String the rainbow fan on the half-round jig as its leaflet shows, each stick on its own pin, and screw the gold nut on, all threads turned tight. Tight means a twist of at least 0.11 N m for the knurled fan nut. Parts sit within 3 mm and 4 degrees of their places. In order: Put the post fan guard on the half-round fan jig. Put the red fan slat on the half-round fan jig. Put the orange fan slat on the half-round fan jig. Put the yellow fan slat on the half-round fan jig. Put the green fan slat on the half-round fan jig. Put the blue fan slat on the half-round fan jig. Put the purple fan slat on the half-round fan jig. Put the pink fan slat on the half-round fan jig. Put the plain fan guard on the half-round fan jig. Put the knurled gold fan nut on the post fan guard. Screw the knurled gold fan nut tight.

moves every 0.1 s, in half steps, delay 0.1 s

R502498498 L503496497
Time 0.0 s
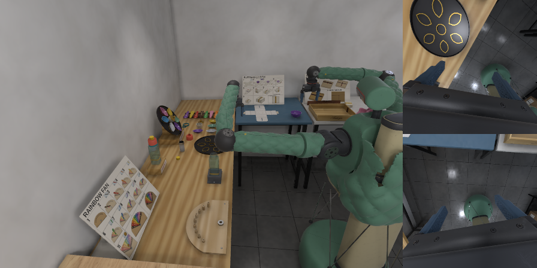C528 R690672672500600500599500515110e815635663 L543675628500600500599500515110e522650507

R502494498 L503492497
R502482498e491490504 L503482497e503472505
R503468497e493474505 L503468497e501458504
R503456497e493464505 L501454496e501446504
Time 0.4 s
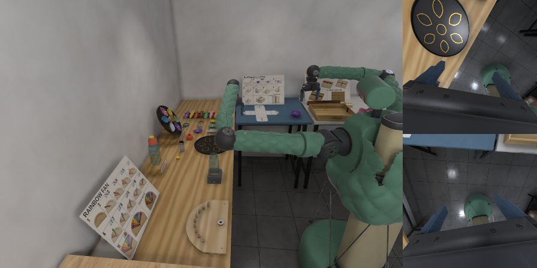C528 R690669672500600500599500515110e814634663 L543672628500600500599500515110e522648507

R503446497e491460504 L501446496e503436505
R502446498e489460504 L503446497e505434505
R502450500e491460504 L503448497e503436505
R502458498e491464504 L503458497e501446504
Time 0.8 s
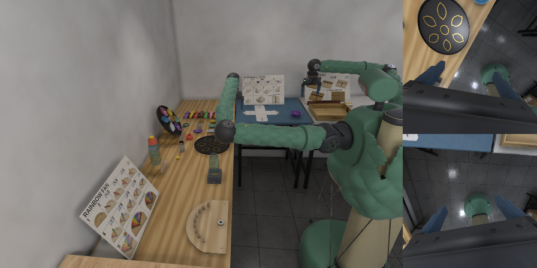C528 R690658672500600500599500515110e814624663 L543661628500600500599500515110e522638507

R502458498e491464504 L503458497e501446504
R502456498e491464504 L503456497e503446505
R502456498e491466504 L503456497e503446505
R503460497e491468504 L503460497e503448505
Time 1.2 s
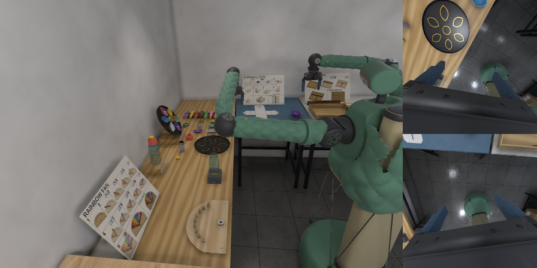C528 R690649672500600500599500515110e814615663 L543652628500600500599500515110e522629507

R502464498e491470504 L501462496e503450505
R502464498e491472504 L501464496e501452506
R502466498e492472506 L503464497e501454506
R502472498e492470506 L503470497e499458506
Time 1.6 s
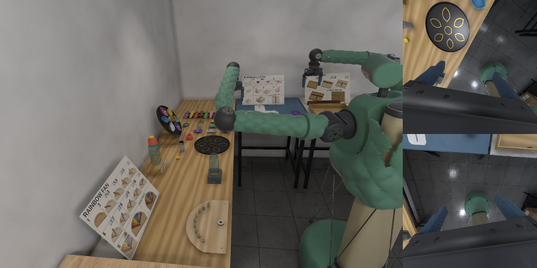C528 R690642672500600500599500515110e814607663 L543645628500600500599500515110e522621506

R503482497 L503482497
hold
hold
hold
